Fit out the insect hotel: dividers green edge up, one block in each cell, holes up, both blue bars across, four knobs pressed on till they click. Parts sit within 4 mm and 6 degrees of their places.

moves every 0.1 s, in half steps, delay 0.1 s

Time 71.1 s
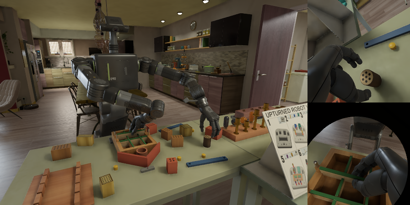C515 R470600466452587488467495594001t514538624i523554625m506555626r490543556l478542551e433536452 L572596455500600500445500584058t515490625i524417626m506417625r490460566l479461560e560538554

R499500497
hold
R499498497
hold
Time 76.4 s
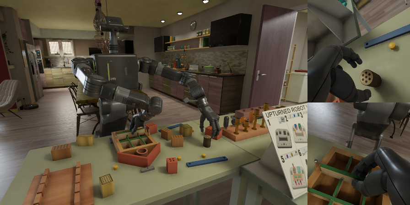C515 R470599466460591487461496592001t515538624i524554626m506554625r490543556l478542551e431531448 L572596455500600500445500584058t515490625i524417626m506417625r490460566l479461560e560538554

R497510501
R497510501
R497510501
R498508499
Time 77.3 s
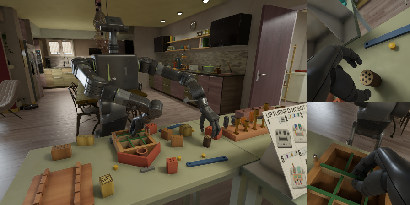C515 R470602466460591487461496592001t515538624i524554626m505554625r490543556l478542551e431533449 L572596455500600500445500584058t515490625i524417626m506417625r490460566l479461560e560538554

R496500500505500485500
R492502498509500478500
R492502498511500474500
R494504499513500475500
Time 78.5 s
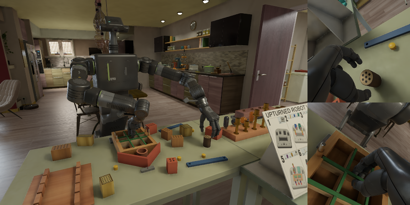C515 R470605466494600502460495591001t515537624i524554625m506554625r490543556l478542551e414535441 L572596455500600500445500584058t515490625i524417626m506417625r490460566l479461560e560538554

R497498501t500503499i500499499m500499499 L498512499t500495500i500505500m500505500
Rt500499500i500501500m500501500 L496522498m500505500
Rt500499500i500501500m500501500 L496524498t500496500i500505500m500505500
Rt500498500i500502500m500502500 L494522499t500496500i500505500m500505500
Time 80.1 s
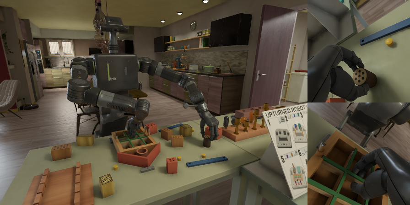C515 R470605466494600502460495591015t515532625i524561625m506562625r490539564l478539559e414535441 L572603454500600500445500584032t515479624i524432625m506431625r490460563l479461557e559541553

Rr500501501 Lr500500497l500500498
Rr500500501 Lr500500497l500500498
hold
L497494501r500499498l500499498
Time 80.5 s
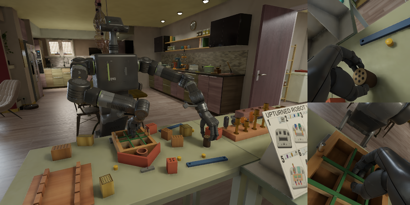C515 R470605466494600502460495591015t515532625i524561625m506562625r490540566l478539559e414535441 L572603454500600500445500584032t515479624i524432625m506431625r490460559l479460554e559541553

hold
L497496501
Lr499499499l500499499
R497494501t500495500i499506500m500506500 L497494501
R497486501t500489500i499511500m500511500 L496486500
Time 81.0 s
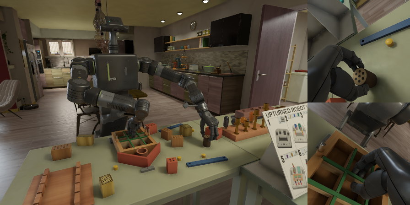C515 R470605466494600502460495591015t515531625i524562625m506562625r490540566l478539559e414535441 L572602454500600500445500584032t515479624i524432625m506431625r490459557l478459552e559541553

R496468500t500484500i500516500m500515500 L488468496r500499499
R493446501t500485500i500514500m500514500 L477446493500502500500
R478432500499504497500 L457432487500506500500
R453428496499510497500 L433430477500508500500
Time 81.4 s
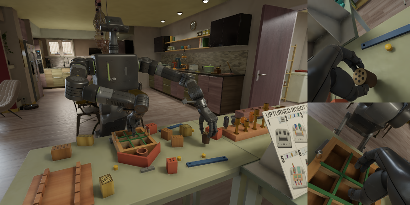C515 R469597466494600502460496591049t514515625i524579625m506579625r490540566l478539559e413532440 L569595453500600500446500584032t515479624i524432625m506431625r490458556l478458551e559539553

R425440494501514498500 L411442468500510500500e496484464
R403460492501518498500 L397460464500510500500
R390480492499520497500 L393480464500512500500
R386494492499520497500 L393492464500512500500
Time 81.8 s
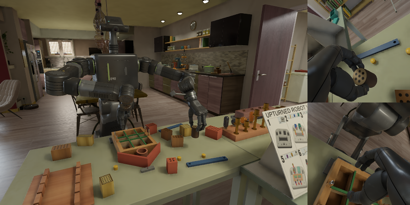C515 R453587464496600502470497595054t514512625i524581625m506581625r490540566l478539559e395525434 L551585447500600500452500588032t515479624i524432625m506431625r490458556l478458551e559536547

R385504493499522497500 L395496463500512500500
R386512494500522500500 L395498465500512500500e470508440
R386520492498522499500 L393498464500512500500e466506438
R387528493499520497500 L395496463500512500500e461506435
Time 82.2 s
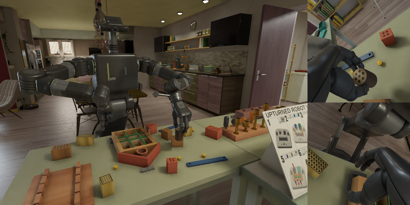C515 R430588462498600501485498599054t515512625i524581625m506581625r490540566l478539559e367524436 L529585439500600500460500592032t515479624i524432625m506431625r490458556l478458551e553539536

R394532493499520497500 L395498465500512500500e455510437
R409528494498516499500 L396498466500512500500e453508438
R432522497498512499500 L398500467500512500500e448506438
R460514500500508500500 L401504466500512500500e445506441
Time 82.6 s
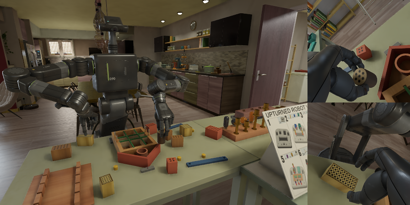C515 R409595460501600500498500600054t515512625i524581625m506581625r490540566l478539559e344522446 L507585431500600500468500595032t515479624i524432625m506431625r490458556l478458551e544540522

R484506501 L411504468499510502500
L425508476499508502500
L447510485498506499500
L471508492498504499500
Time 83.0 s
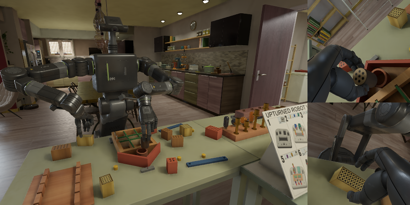C515 R405596460501600501501499600054t515512625i524581625m506581625r490540566l478539559e339522449 L489586425500600500475500597032t515479624i524432625m506431625r490458556l478458551e533542512

L487502498t502486497r500499499
hold
hold
hold
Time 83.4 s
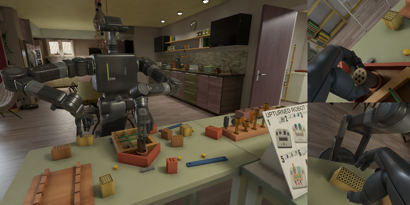C515 R405596460501600501501499600054t515512625i524581625m506581625r490540566l478539559e339522449 L486587424501600500476500597032t516479624i524432625m506431625r490457556l478458551e530543510

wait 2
R503498504 L504498504
hold
R503498504
L501498503
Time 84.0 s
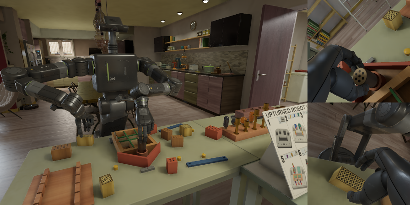C515 R405596460501600501501499600054t515512625i524581625m506581625r490540566l478539559e339522449 L487587424500600500476500597032t516479624i524432625m506431625r490457556l478458551e531543510

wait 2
L499502502
L499506502501500498500
L499510502
L500508500
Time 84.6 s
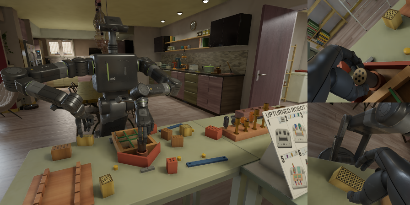C515 R405596460501600501501499600054t515512625i524581625m506581625r490540566l478539559e339522449 L487589424501600500476500597032t516479624i524432625m506431625r490457556l478458551e530543510

L501508503
L501508503
L501508503
L501508503
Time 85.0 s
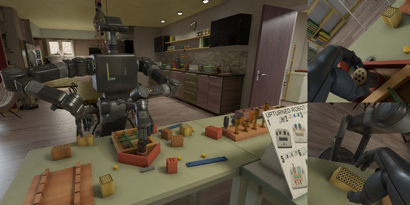C515 R405596460501600501501499600054t515512625i524581625m506581625r490540566l478539559e339522449 L487591424501600500476500597032t516479624i524432625m506431625r490457556l478458551e530544510

L501508503
L501508503
L501508503
L501510503
